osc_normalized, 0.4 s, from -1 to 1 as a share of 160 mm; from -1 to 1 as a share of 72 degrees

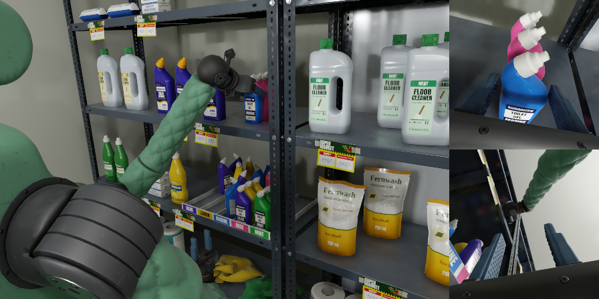R 725 -18 -1, 0 0 100, -97 26 0, 55. L 883 -163 464, 87 -24 -44, -26 -96 0, 69. Base. Camera -237 -583 642, 86 41 -29, 41 -91 -6

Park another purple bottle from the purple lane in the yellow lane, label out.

[0.128, 0.489, -0.001, 0.000, 0.000, 0.000, 0.00, -0.328, 0.201, -0.195, 0.006, 0.019, -0.007, -0.09, 0.000, 0.000, 0.000]
